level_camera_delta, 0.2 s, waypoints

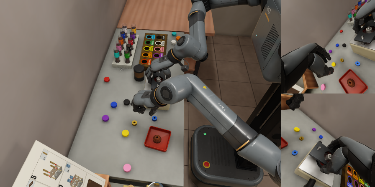R 65 695 665, -1 100 0, -99 -1 13, 52, tips 17 9 123, 26 78 125, 6 77 124, -14 43 57. L 7 648 465, 1 100 1, 87 -1 -49, 26, tips 17 -25 124, 25 -68 124, 6 -68 125, -13 -40 67. Base. Camera 1642, -2 76 65, 100 2 0

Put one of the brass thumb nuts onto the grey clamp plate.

R500500500500500500504t500498500i500503500m500503500r500500500 L500500500500500500499t500500500i500500500m500500500r500500500 B500500500
